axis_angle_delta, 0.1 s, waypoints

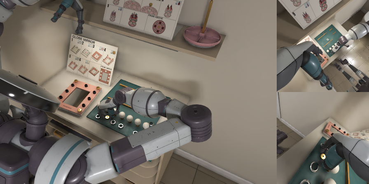R 533 -36 31, 0 -1 -100, -6 100 -1, 29, tips 21 33 153, 34 82 154, 9 83 155. L 574 154 588, -68 0 -74, -71 27 65, 119, tips 21 14 152, 30 -130 154, 6 -130 154. Base. Camera -89 -512 1017, 65 28 -70, 42 -91 3

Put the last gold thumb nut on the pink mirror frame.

right position: 0.1 0.1 0.0; rotation: 0.55 -0.49 -0.67 0.5; gripper: 2.9; thumb: 0.0 0.1 0.0; index: 0.0 -0.1 0.0; middle: 0.0 0.0 0.0
left position: 0.0 0.0 0.0; rotation: -0.21 -0.07 0.98 0.9
base: 0.0 0.0 0.0
